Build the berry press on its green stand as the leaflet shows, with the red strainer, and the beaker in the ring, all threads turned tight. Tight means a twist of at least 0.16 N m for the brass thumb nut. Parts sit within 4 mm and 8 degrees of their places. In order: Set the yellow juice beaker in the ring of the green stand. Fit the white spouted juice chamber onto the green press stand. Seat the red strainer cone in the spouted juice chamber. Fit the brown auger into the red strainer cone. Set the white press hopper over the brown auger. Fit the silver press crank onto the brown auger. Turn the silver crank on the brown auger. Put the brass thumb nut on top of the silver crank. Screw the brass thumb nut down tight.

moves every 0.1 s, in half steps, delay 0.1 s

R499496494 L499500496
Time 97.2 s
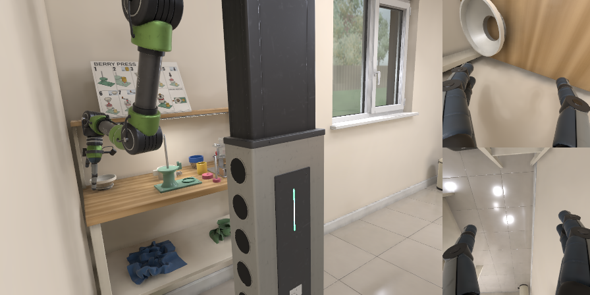C511 R596542642500600500448500585126t500425646i512574647m488574647e572459576 L359568511463588530543545422126t500575645i512426647m488426647e436524451

R510504490503502504500e506544489 L506498491
R525516485504502509500e519566472 L516496480502502502500
R540528477507504515500 L526494470505502503500
R552532473508504517500 L540488455509504504500
R553532471510506518500 L547482441509504506500
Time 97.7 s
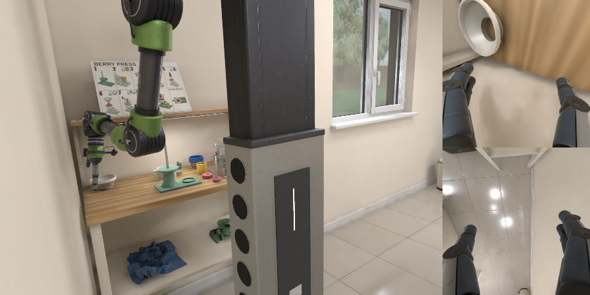C511 R600546641494600502450495586126t500425646i512574647m488574647e575468573 L362567508462587531542547422126t500575645i512426647m488426647e439525449

R538522476 L543484440509504506500
R520510486 L530488449
L516494468
hold
R497498496500500500500
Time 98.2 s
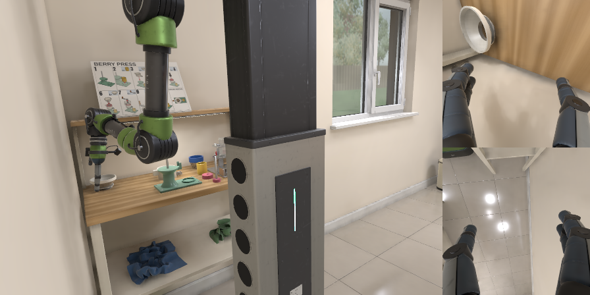C511 R607550638488599506452488587126t500425646i512574647m488574647e581474569 L369564498460584537538552424126t500575645i512426647m488426647e449529438

hold
hold
hold
R499496494
hold
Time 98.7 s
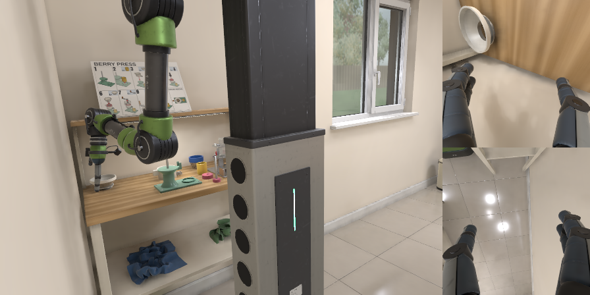C511 R607550638487599506452489587126t500425646i512574647m488574647e581474569 L369564498460584536539552424126t500575645i512426647m488426647e450529438

L497500495
hold
hold
hold
hold
B499495503
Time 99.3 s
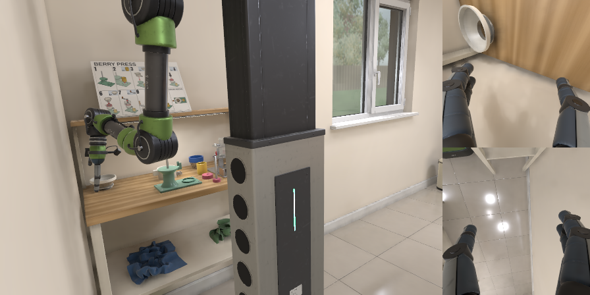C511 R607550638487599506452489587126t500425646i512574647m488574647e581474569 L369564498460584536539552424126t500575645i512426647m488426647e450529438

B497486508
B495475515
B493465521
B491457526
B490450529
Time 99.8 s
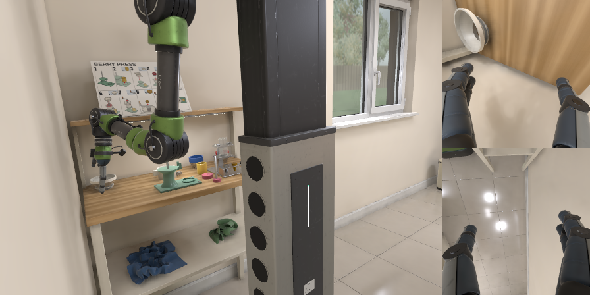C511 R607549646488599506448489584126t500425646i512574647m488574647e585474575 L377565494458584534543552426126t500575645i512426647m488426647e459529439

B490446532
B490443534
B490443535
B490446533
B491450530
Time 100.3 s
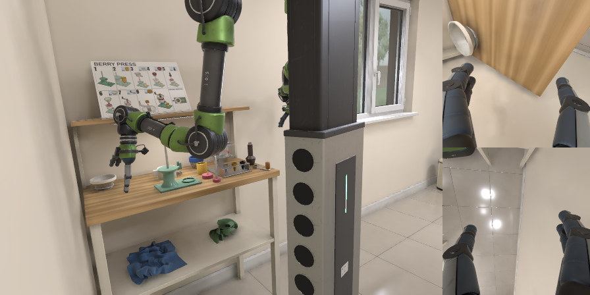C511 R610550668487599504437489577126t500425646i512574647m488574647e595474593 L401564488454584529551552431126t500575645i512426647m488426647e488529443

B492456527
B493463522
B494473516
B496483510
hold
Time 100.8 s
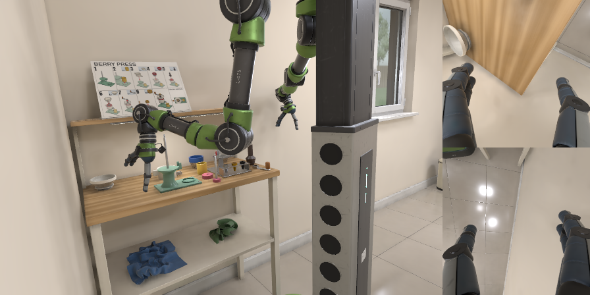C511 R610550682486599503432489572126t500425646i512574647m488574647e602474608 L416564486452584525557552436126t500575645i512426647m488426647e508529448

hold
hold
hold
hold
hold
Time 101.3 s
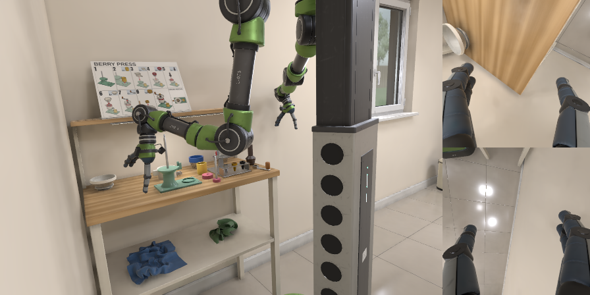C511 R608549682487599503431489571126t500425646i512574647m488574647e602474609 L416565485452584525557552436126t500575645i512426647m488426647e510529449

hold
hold
hold
hold
hold
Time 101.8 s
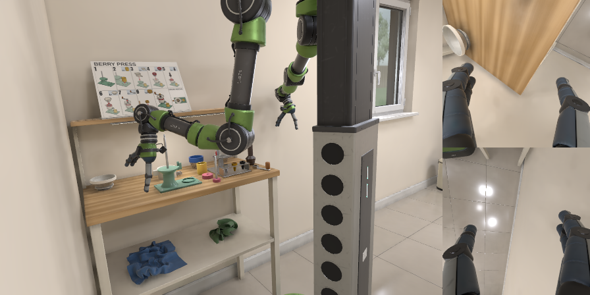C511 R609550683486599503431489572126t500425646i512574647m488574647e602474609 L417564485452584525557552436126t500575645i512426647m488426647e510529449

hold
hold
R501502496e498500502 L502504498
R499514496e498514502 L499516496e498516500
R499530494e498530502 L499534496e496534501
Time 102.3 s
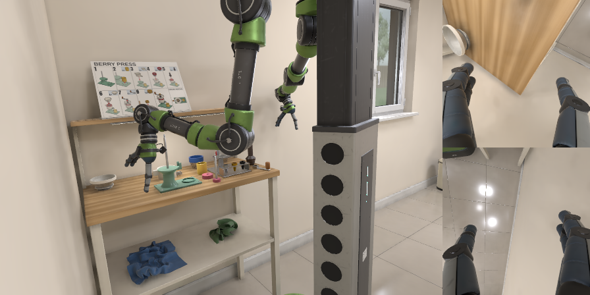C511 R609550683486599503431489572126t500425646i512574647m488574647e602474609 L417565486452584525557552436126t500575645i512426647m488426647e510529449

R499546494e499538504 L499550496e498546500
R499560496e500530508 L500564498e500552500
R499560496e500532508 L500564498e500554500
R501554496e499542504 L502556498e498552500
R501548494e498548502 L502550498e498552500
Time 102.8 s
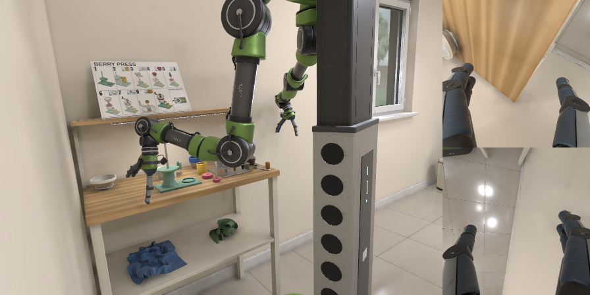C511 R609562683486599502431489572126t500425646i512574647m488574647e602481610 L416577485452584525557551436126t500575645i512426647m488426647e510538449

R501546496e498550500 L502548498e498550500
R499548494e498548502 L500550498e498552500
R499546496e498554500 L500548498e496552503
R499536496e499566494 L499538496e495552503
Re499550494 L499522496
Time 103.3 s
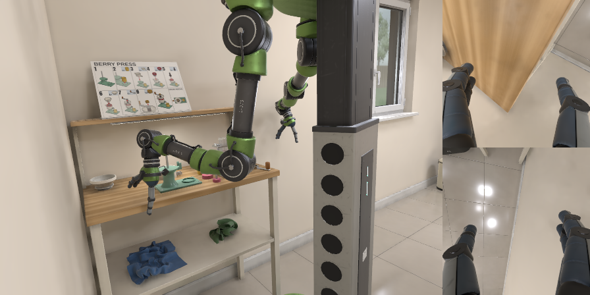C511 R609573683486599503431489572126t500425646i512574647m488574647e602492610 L417587485452584525557552436126t500575645i512426647m488426647e510549449

R501506494
hold
hold
hold
hold
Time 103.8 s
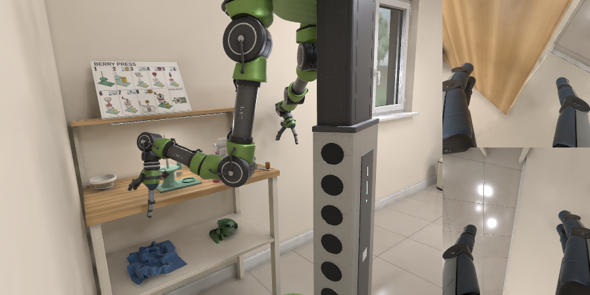C511 R609574682486599503431489572126t500425646i512574647m488574647e602500609 L416589485452584525557552436126t500575645i512426647m488426647e510554449

hold
R526492497498500502500 L524492507508494500500
R554486495499502504500 L551484518519488502500t500496500i500504500m500504500
R586478492498502509500 L582472530529482502500t500488500i500512500m500512500
R603478487498504511500e564446513 L602464538535478501500t500488500i500512500m500512500
R598476488498502511500e560430514 L610454547538476498500t500489500i500511500m500511500
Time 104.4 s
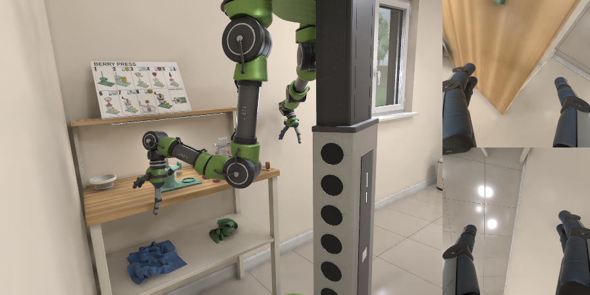C511 R617573682484599502432488572126t500425646i512574647m488574647e607496610 L423587488449581529560557444122t500570646i512431647m488431647e516555446

R577480486500502508500e548460506 L609448551538476496500t500489500i500511500m500511500
R545484489e526488499 L601442555537476492500t500489500i500511500m500511500
R519490492e511504496 L592434559539476490500t500489500i500511500m500511500
L580426561538476486500t500490500i500510500m500510500
L573418565538476484500t500495500i500504500m500504500
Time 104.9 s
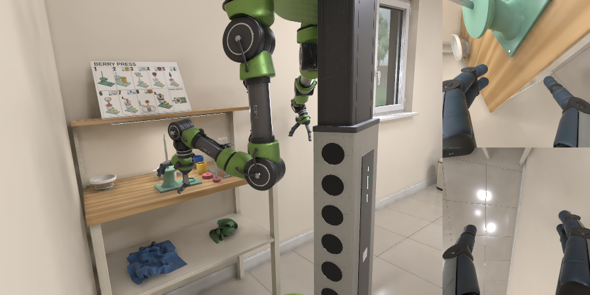C511 R632570681478598501434484573126t500425646i512574647m488574647e616489611 L446575500445573540570567474086t500552646i512449647m488449647e531554438

L562412571537476482500t500499500i500502500m500502500
L553412579537476480500t500497500i500503500m500503500
L545414587534478477500t500488499i500509499m500509499
L538420594533480473500t500498500i500502500m500502500
L532436604528482468500
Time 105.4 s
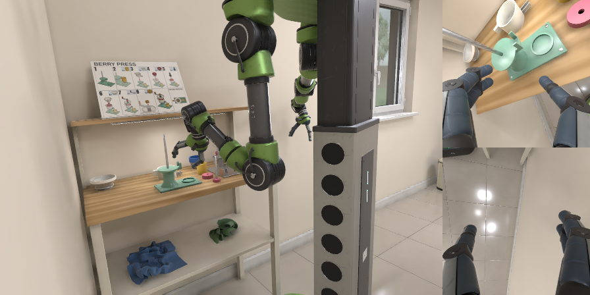C511 R632570681479598501434485573126t500425646i512574647m488574647e616489611 L459557517445568548580560505070t500544646i512457647m488457647e528555438

L527456611525484464500
L520482618519486461500
L517508623514486458500
L515532621510488459500
L516550617508490460500
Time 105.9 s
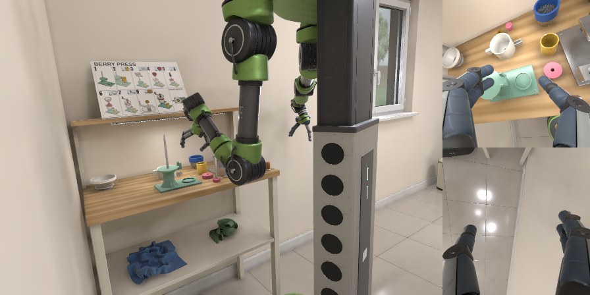C511 R632570681479598501434485573126t500425646i512574647m488574647e616489611 L465549541457573553590535524071t500545646i512456647m488456647e516554453

L521562610506492460500
L525568603504492462500
L526566587504494469500
L526556566503496475500
L518536539503498483500
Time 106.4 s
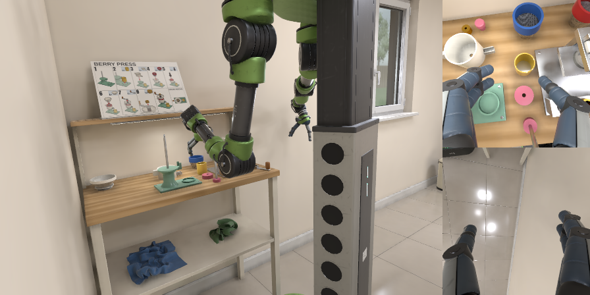C511 R632570681479598501434485573126t500425646i512574647m488574647e616489611 L471562565476581553594507532071t500545646i512456647m488456647e510552464

L508518517
hold
hold
hold
hold
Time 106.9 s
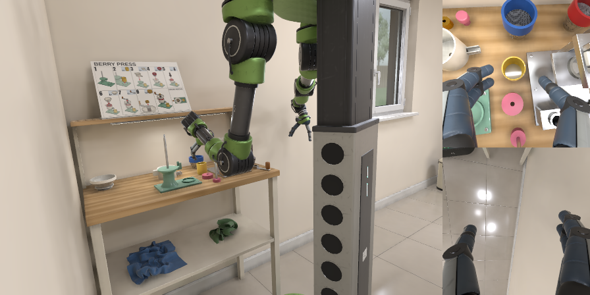C511 R632570681479598501434485573126t500425646i512574647m488574647e616489611 L473567571481582554594500533071t500545646i512456647m488456647e509551465

hold
L495520505
L489540515
L486556521
L486558521t500497500i500503500m500503500
L490556520t500496500
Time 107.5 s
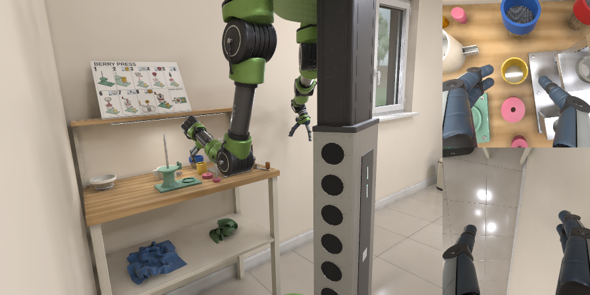C511 R632570681479598501434485573126t500425646i512574647m488574647e616489611 L471572573481582554594500533071t500545646i512456647m488456647e509551466

L491548516t500498500
L496530509t500495499i500504499m500504499
L498514502t500499500i500501500m500501500
hold
Lt500496500i500504500m500504500
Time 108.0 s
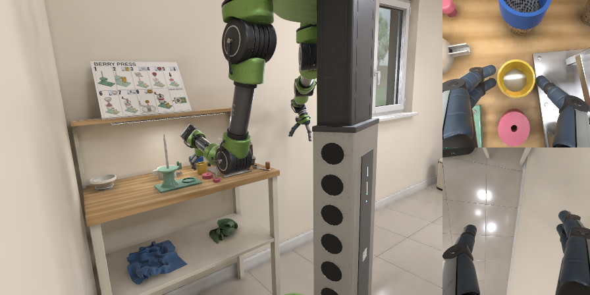C511 R632570681479598501434485573126t500425646i512574647m488574647e616489611 L470582577481582554594500533062t500540645i512461646m488461646e508550468

L500498498t500495500i500505500m500505500
Lt500495500i500505500m500505500
Lt500495500i500505500m500505500
Lt500495500i500505500m500505500
Lt500495500i500505500m500505500
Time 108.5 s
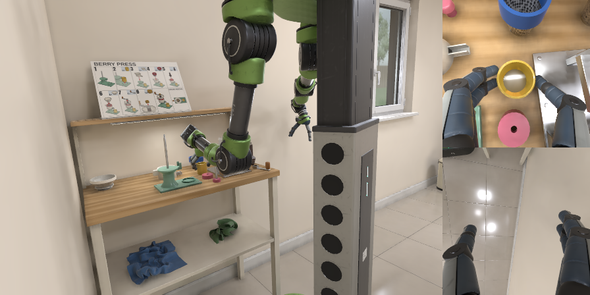C511 R632570681479598501434485573126t500425646i512574647m488574647e616489611 L470582577481582554594500533053t500535646i512465647m488465647e508550468

Lt500500499i500505500m500501500
Lt500496499i500503499m500503499
Lt500487497i500509498m500510498
Lt500478494i500514496m500516496
Lt500476493i500517496m500518496
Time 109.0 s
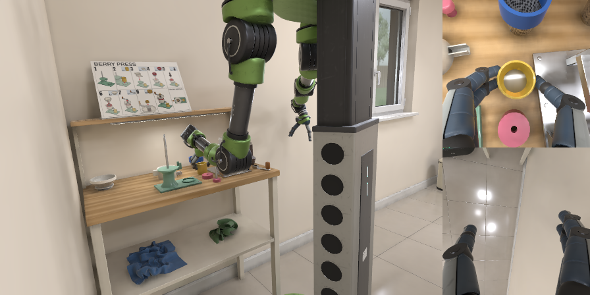C511 R632570681479598501434485573126t500425646i512574647m488574647e616489611 L470582577481582554594500533047t500533645i512469646m488468646e508550468

Li500518496m500519496
hold
hold
Lm500519495
hold
L500496498
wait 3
L499472496500498500500
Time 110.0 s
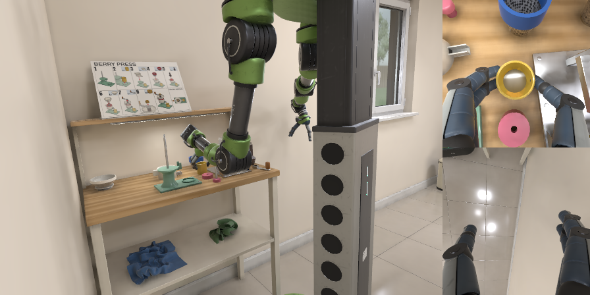C511 R632570681479598501434485573126t500425646i512574647m488574647e616489611 L470582577481582554594500533045t500531645i512469646m488468646e508550468

L499450494500494500500
L493438485500482500500
L488446474500470500500
L485462468500462500500
L485478466500458500500
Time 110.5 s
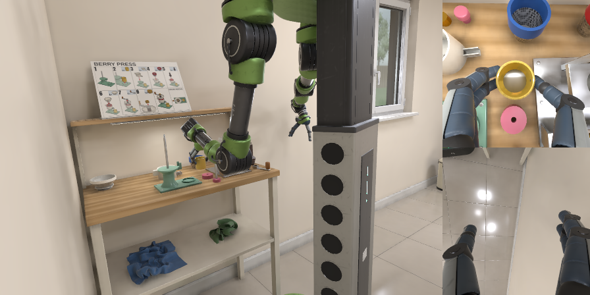C511 R632570681479598501434485573126t500425646i512574647m488574647e616489611 L469574576478582552592500539045t500531645i512469646m488468646e508550467

L489488466500456500500
L491492467500456500500
L491494467500456500500
L491494467500456502500
L491496465500456502500
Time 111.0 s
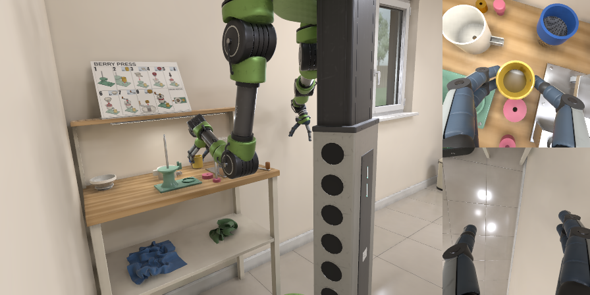C511 R632570681479598501434485573126t500425646i512574647m488574647e616489611 L465570568462583541573500568045t500531645i512469646m488468646e513553461

L491496465500456500500
L490498463500456500500
L490498461500456500500
L492502461498456500500
L492504461498456500500
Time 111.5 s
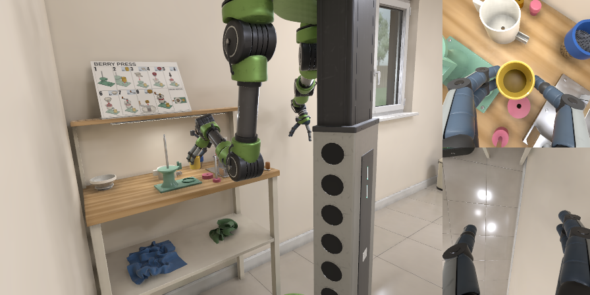C511 R632570681479598501434485573126t500425646i512574647m488574647e616489611 L463570561450583526547500588045t500531645i512469646m488468646e517554457

L494506460500456500500
L493506458500456500500
L491506459500456500500
L487504458500456500500
L481502457500456500500
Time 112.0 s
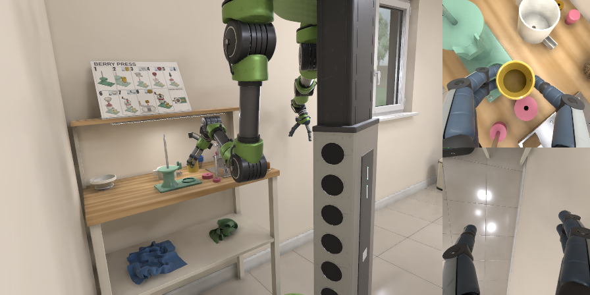C511 R632570681479598501434485573126t500425646i512574647m488574647e616489611 L461571552445583508516501599045t500531645i512469646m488468646e519554454

L477502458500456500500
L476508464500464500500
L480512472498472500500
L488512482498484500500
hold
